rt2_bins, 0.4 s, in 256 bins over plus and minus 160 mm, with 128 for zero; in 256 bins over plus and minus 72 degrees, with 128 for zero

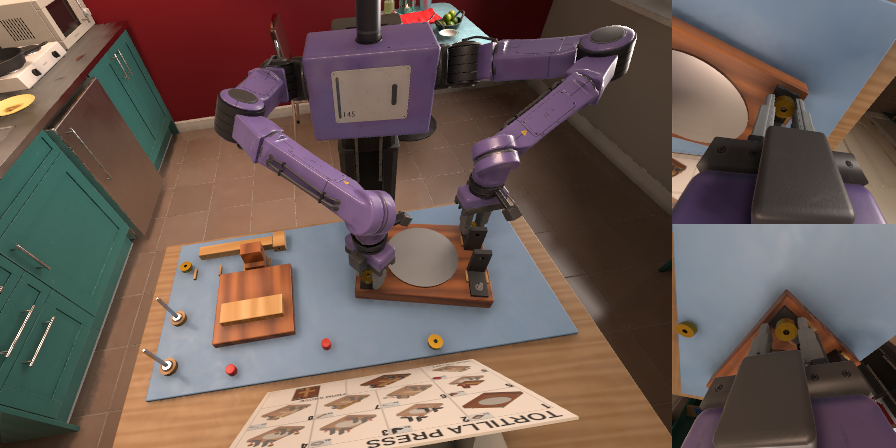R 562 -27 74, 0 0 -100, -70 -72 0, 39. L 432 226 74, 1 0 -100, -16 99 0, 27. Base. Camera 950 -41 709, -65 -8 -76, -1 100 -9

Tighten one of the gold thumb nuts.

0 128 128 128 128 128 128 255 129 128 128 128 128 40 254 128 128 128
